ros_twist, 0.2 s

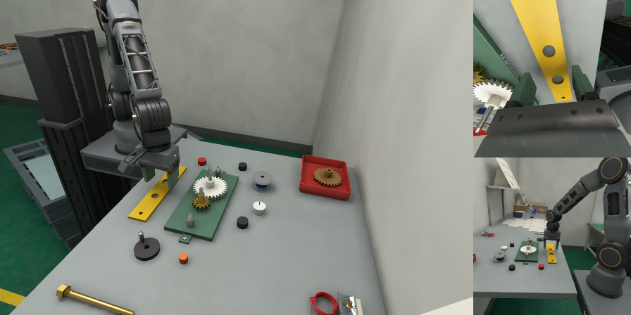R 297 -238 44, -1 2 -100, -100 8 1, 64. Base. Camera 621 -750 482, -19 83 -53, 97 25 5

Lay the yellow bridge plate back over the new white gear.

twist: {linear: {x: -0.015, y: -0.005, z: -0.064}, angular: {x: -0.05, y: -0.01, z: 0.29}}
gripper: {position: 0.064}
cmd_vel: {linear: {x: 0.000, y: 0.000}, angular: {z: 0.00}}
